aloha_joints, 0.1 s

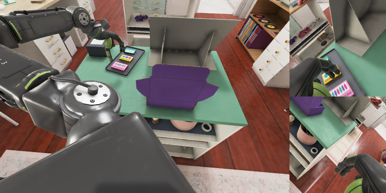R joints 97 57 -84 93 112 -69 -30, 497 -215 913, 0 -1 -100, 41 91 -1, 66, tips 15 6 124, 24 88 126, 6 87 125, -10 40 66, -22 39 60. L joints 70 131 -80 108 107 -44 7, 234 611 864, 9 -16 -98, -87 -49 0, 77, tips 15 -1 124, 24 -93 125, 6 -93 125, -10 -40 66, -21 -39 59. Torso joints 263. Base. Head 58 52. Camera 59 65 1230, 33 52 -79, 85 -53 0
[1.228, 2.283, -1.397, 1.878, 1.872, -0.763, 0.115, 0.80, 0.015, -0.001, 0.124, 0.024, -0.093, 0.125, 0.006, -0.093, 0.125, -0.010, -0.040, 0.066, -0.021, -0.039, 0.059, 1.686, 0.990, -1.466, 1.629, 1.958, -1.209, -0.531, 0.69, 0.015, 0.006, 0.124, 0.024, 0.088, 0.126, 0.006, 0.087, 0.125, -0.010, 0.040, 0.066, -0.022, 0.039, 0.060, 0.263, 0.000, 0.000, 0.000, 1.012, 0.908]

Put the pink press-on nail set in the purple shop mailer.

[1.212, 2.225, -1.446, 1.801, 1.839, -0.710, 0.144, 0.80, 0.015, -0.001, 0.124, 0.024, -0.093, 0.125, 0.006, -0.093, 0.125, -0.010, -0.041, 0.066, -0.021, -0.039, 0.059, 1.686, 0.990, -1.466, 1.628, 1.958, -1.210, -0.531, 0.69, 0.015, 0.006, 0.124, 0.024, 0.087, 0.126, 0.006, 0.087, 0.125, -0.010, 0.040, 0.066, -0.021, 0.039, 0.060, 0.263, 0.000, 0.000, 0.000, 1.011, 0.909]
